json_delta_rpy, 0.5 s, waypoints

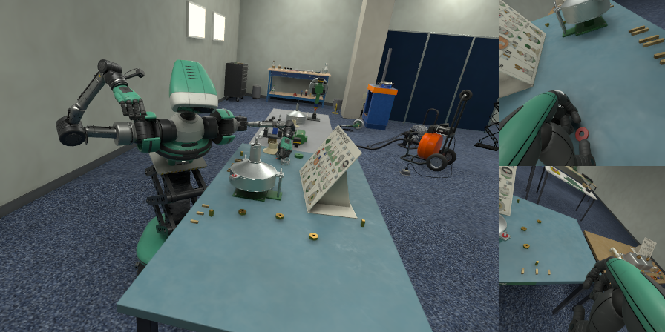R 421 -306 316, 14 13 -98, 97 19 16, 15, tips 17 26 106, 17 68 107, 7 43 74, -10 40 66, -21 39 59. L 235 521 1, -16 -27 -95, -87 49 0, 16, tips 17 -25 106, 17 -69 107, 6 -43 74, -10 -40 66, -21 -39 60. Base. Camera 1501 -558 598, -76 53 -37, 54 84 8

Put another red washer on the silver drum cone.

{"right": {"position": {"x": 0.1, "y": 0.9, "z": -0.6}, "thumb": {"thumb_x": 0.2, "thumb_y": -1.3, "thumb_z": 0.1}, "index": {"index_x": 0.0, "index_y": 0.2, "index_z": 0.1}, "middle": {"middle_x": 0.0, "middle_y": 0.0, "middle_z": 0.1}, "ring": {"ring_x": -0.1, "ring_y": 0.3, "ring_z": -0.4}, "little": {"little_x": 0.3, "little_y": 0.0, "little_z": -0.1}}, "left": {"position": {"x": 0.0, "y": 0.0, "z": -6.0}, "rotation": {"roll": 0.0, "pitch": -0.1, "yaw": 0.0}, "grip": 0.11, "thumb": {"thumb_x": 0.9, "thumb_y": -5.4, "thumb_z": -0.1}, "index": {"index_x": 1.0, "index_y": 5.0, "index_z": 0.0}, "middle": {"middle_x": -0.3, "middle_y": -0.1, "middle_z": 0.0}, "ring": {"ring_x": -0.1, "ring_y": 0.1, "ring_z": -0.3}, "little": {"little_x": -0.1, "little_y": -0.2, "little_z": -0.9}}, "base": {"forward": -0.5, "left": 0.3, "turn_left": 0.0}}
